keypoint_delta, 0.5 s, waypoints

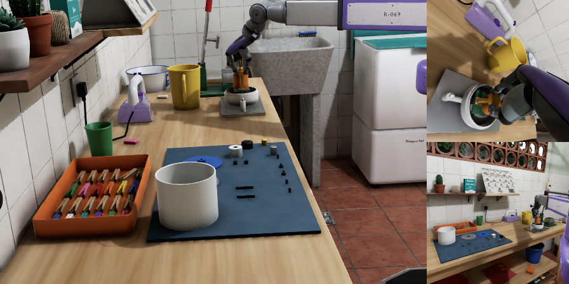R 74 370 1860, 17 96 21, -92 7 38, 16, tips 14 31 122, 25 62 123, 6 62 123, -8 29 66, -17 31 57. Base. Camera 513, -2 32 95, 100 6 0

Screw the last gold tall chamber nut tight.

R500501498504498504494499504t500498500i500503500m500503500r500500502l500500501 B500500500
